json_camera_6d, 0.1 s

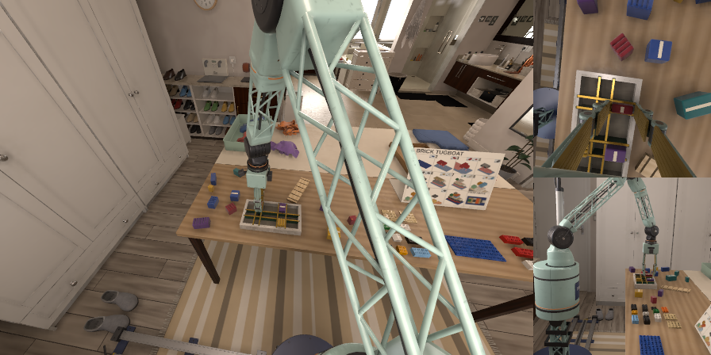R -36 128 924, 0 74 67, 13 -67 73, 60. Base. Camera 783, 0 -74 -67
{"arm": {"position": [-0.036, 0.128, 0.924], "rotation": [-0.992, -0.084, 0.094, 0.126, -0.667, 0.735], "gripper": 0.060}, "base": [0.000, 0.000, 0.000]}

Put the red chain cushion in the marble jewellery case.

{"arm": {"position": [-0.036, 0.128, 0.923], "rotation": [-0.992, -0.084, 0.094, 0.126, -0.667, 0.734], "gripper": 0.066}, "base": [0.000, 0.000, 0.000]}
